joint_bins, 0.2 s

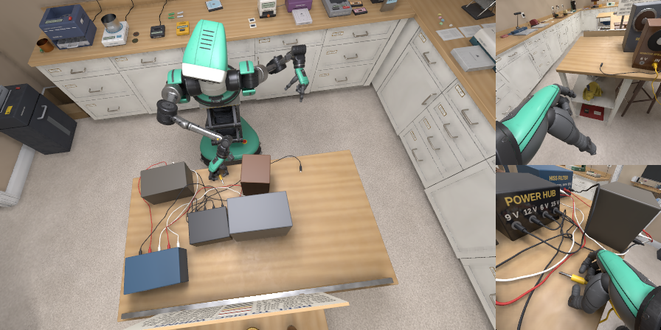R joints 132 6 -114 79 77 -89 150, 658 -9 -2, 38 15 -91, 32 -95 -2, 14, tips 18 26 106, 17 68 108, 6 44 73, -10 40 63, -22 39 58. L joints 138 142 -62 133 111 -94 38, 259 448 139, 27 -41 -87, -83 -55 1, 72, tips 15 12 123, 15 -106 123, 6 -43 75, -10 -40 67, -21 -39 60. Torso joints 105. Base. Camera 1123 149 1110, -43 0 -90, 10 99 -5

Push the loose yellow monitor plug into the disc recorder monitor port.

128 128 128 128 128 128 128 38 128 128 128 128 128 128 128 128 128 128 128 128 128 128 128 128 128 128 128 128 128 128 192 128 128 128 128 128 128 128 128 128 128 128 128 128 128 128 128 128 128 128
